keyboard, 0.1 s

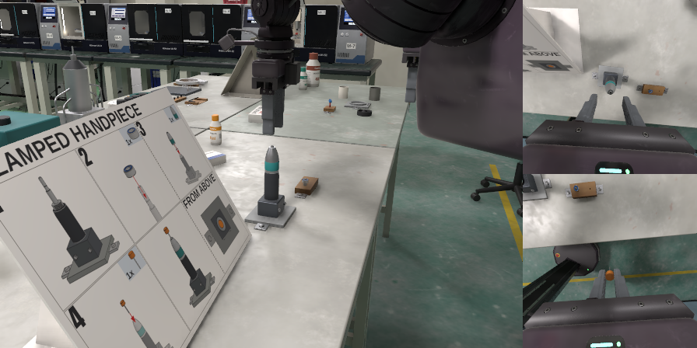R 321 178 976, 0 100 -1, 34 0 94, 14. L 23 206 829, 0 100 0, 31 0 95, 46. Base. Camera 395, 0 34 94, 100 -1 0

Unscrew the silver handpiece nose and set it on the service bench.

R> x14 L> a1 f12 e3 x8
